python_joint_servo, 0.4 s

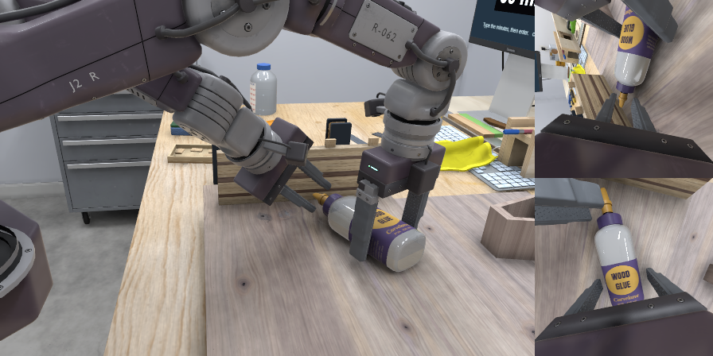R joints 29 61 51 4 69 -102, 517 -416 91, 2 7 -100, 95 -32 0, 94. L joints -56 67 53 -59 36 -9, 535 -284 115, 72 -17 -67, -63 22 -74, 33. Torso joints 720. Camera -14 -595 438, 73 54 -43, 60 -80 2
right.servo_j([0.498, 1.059, 0.898, 0.076, 1.197, -1.775])
right.gripper.move(0.094)
left.servo_j([-0.981, 1.171, 0.922, -1.031, 0.631, -0.152])
left.gripper.move(0.033)
torso.move(0.720)

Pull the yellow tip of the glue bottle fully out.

right.servo_j([0.497, 1.064, 0.894, 0.072, 1.196, -1.773])
right.gripper.move(0.086)
left.servo_j([-0.978, 1.179, 0.910, -1.028, 0.630, -0.158])
